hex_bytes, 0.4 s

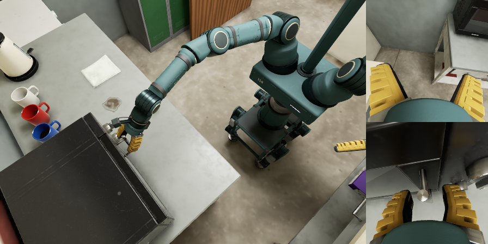R -254 774 292, -53 72 -44, -64 0 77, 51. L 469 656 158, -63 57 -53, -64 0 77, 87. Camera 950, -5 90 43, 100 5 0

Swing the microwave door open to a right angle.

7FE7FD805800800800DE4800800800800800800009
